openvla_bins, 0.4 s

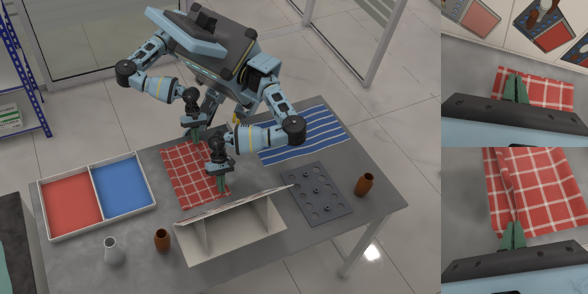R -112 -27 1904, 8 96 28, -91 18 -37, 3. L 4 174 1751, 8 96 27, -91 18 -38, 3. Base. Camera 2361, 4 -62 -79

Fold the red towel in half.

130 127 127 128 129 127 40 130 127 128 129 129 127 34 128 128 128
